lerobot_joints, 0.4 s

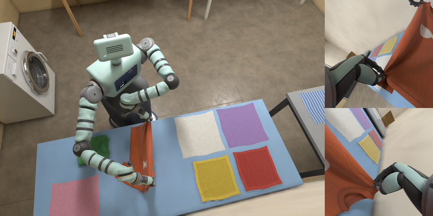R joints 57 66 -35 79 98 -66 -5, 633 -357 976, 20 -12 -97, 78 62 8, 0, tips 13 37 102, 16 48 104, 4 49 104. L joints 104 7 -83 110 159 165 -121, 365 -89 977, 24 8 -97, -93 -28 -25, 0, tips 14 -37 103, 18 -46 105, 2 -43 104. Torso joints 238. Base. Camera 739 -370 2147, -28 32 -90, 74 67 0
{"right_j1.pos": 56.7, "right_j2.pos": 65.7, "right_j3.pos": -35.1, "right_j4.pos": 79.1, "right_j5.pos": 97.5, "right_j6.pos": -66.0, "right_j7.pos": -5.1, "right_grip.pos": 0, "right_thumb_x.pos": 13.2, "right_thumb_y.pos": 36.6, "right_thumb_z.pos": 102.2, "right_index_x.pos": 16.2, "right_index_y.pos": 48.3, "right_index_z.pos": 104.4, "right_middle_x.pos": 4.4, "right_middle_y.pos": 48.5, "right_middle_z.pos": 104.3, "left_j1.pos": 103.7, "left_j2.pos": 7.1, "left_j3.pos": -83.1, "left_j4.pos": 110.0, "left_j5.pos": 158.7, "left_j6.pos": 165.2, "left_j7.pos": -120.6, "left_grip.pos": 0, "left_thumb_x.pos": 14.2, "left_thumb_y.pos": -36.9, "left_thumb_z.pos": 102.7, "left_index_x.pos": 18.4, "left_index_y.pos": -46.5, "left_index_z.pos": 105.2, "left_middle_x.pos": 1.8, "left_middle_y.pos": -43.3, "left_middle_z.pos": 103.8, "t1.pos": 237.9, "forward.pos": 0.0, "left.pos": 0.0, "turn_left.pos": 0.0}

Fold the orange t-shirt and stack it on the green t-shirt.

{"right_j1.pos": 56.5, "right_j2.pos": 66.0, "right_j3.pos": -34.9, "right_j4.pos": 79.5, "right_j5.pos": 97.5, "right_j6.pos": -65.8, "right_j7.pos": -4.5, "right_grip.pos": 0, "right_thumb_x.pos": 16.5, "right_thumb_y.pos": 61.4, "right_thumb_z.pos": 88.1, "right_index_x.pos": 16.5, "right_index_y.pos": 29.8, "right_index_z.pos": 95.7, "right_middle_x.pos": 4.3, "right_middle_y.pos": 39.8, "right_middle_z.pos": 100.0, "left_j1.pos": 104.0, "left_j2.pos": 7.3, "left_j3.pos": -83.2, "left_j4.pos": 110.3, "left_j5.pos": 158.7, "left_j6.pos": 165.2, "left_j7.pos": -120.6, "left_grip.pos": 0, "left_thumb_x.pos": 17.4, "left_thumb_y.pos": -63.8, "left_thumb_z.pos": 86.7, "left_index_x.pos": 15.8, "left_index_y.pos": -26.0, "left_index_z.pos": 94.6, "left_middle_x.pos": 3.9, "left_middle_y.pos": -35.8, "left_middle_z.pos": 99.9, "t1.pos": 237.9, "forward.pos": 0.1, "left.pos": 0.1, "turn_left.pos": 0.0}
